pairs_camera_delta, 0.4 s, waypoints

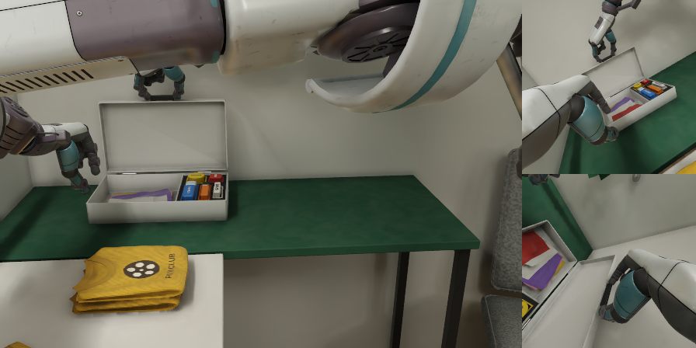R -253 -204 1286, -2 55 83, -100 2 -4, 34, tips 20 20 153, 21 95 154, 9 55 79. L -356 6 1045, 19 74 65, -7 67 -74, 20, tips 21 -29 154, 22 -87 155, 9 -54 93. Base. Camera 519, -1 -94 -35

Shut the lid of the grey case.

R: position x=+2 y=+17 z=-37 rotation rx=+0.6 ry=+0.0 rz=-0.1 grip=-15 thumb thumb_x=+2 thumb_y=+15 thumb_z=-2 index index_x=+2 index_y=-17 index_z=-3 middle middle_x=+0 middle_y=+0 middle_z=+0 | L: position x=+0 y=+0 z=+0 grip=+1 thumb thumb_x=+0 thumb_y=+0 thumb_z=+0 index index_x=+0 index_y=+0 index_z=+0 middle middle_x=+0 middle_y=+0 middle_z=+0 | base forward=+0 left=+0 turn_left=+0.0
